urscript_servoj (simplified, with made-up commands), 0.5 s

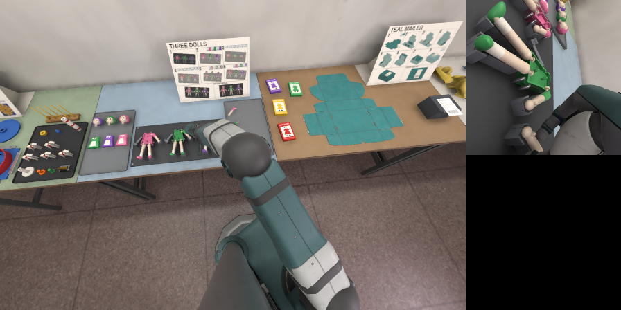R joints -87 60 81 -5 -36, 106 696 844, 37 18 -91, -42 91 1, 9, tips 15 30 125, 15 63 126, 6 44 70. Torso joints 673. Base. Head 53 66. Camera -24 221 1601, 24 33 -91, 80 -60 0
servoj([-1.5160, 1.0474, 1.4187, -0.0824, -0.6328])
rq_move(232)
set_thumb([0.015, 0.030, 0.125])
set_index([0.015, 0.063, 0.126])
set_middle([0.006, 0.044, 0.070])
set_torso([0.673])
set_base([0.000, 0.000, 0.0000])
set_head([0.9297, 1.1509])

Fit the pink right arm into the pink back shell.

servoj([-1.5162, 0.9883, 1.4095, -0.0139, -0.6327])
set_middle([0.006, 0.044, 0.074])
set_head([0.9285, 1.1503])
